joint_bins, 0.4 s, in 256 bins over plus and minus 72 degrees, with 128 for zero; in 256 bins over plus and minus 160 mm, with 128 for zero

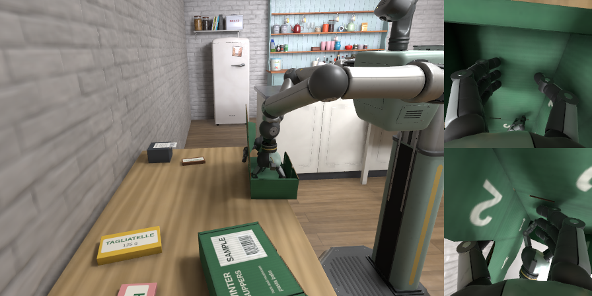R joints 82 57 -123 112 4 -6 -47, 558 -105 50, 50 69 -53, -86 29 -43, 64, tips 0 -41 145, 23 39 147, 0 41 146, -23 40 146. L joints 95 13 -115 90 -66 5 -19, 519 47 20, -1 0 -100, 100 -10 -1, 58, tips 0 38 145, 23 -37 146, 0 -38 146, -23 -38 146. Torso joints 689. Base. Camera 734 1043 541, -3 -94 -34, -100 4 -3

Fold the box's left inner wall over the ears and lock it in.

145 135 129 123 98 157 143 144 128 125 128 128 129 128 128 130 128 128 131 128 128 128 128 128 128 128 128 119 128 129 128 128 128 128 128 129 129 128 129 128 128 128 128 128
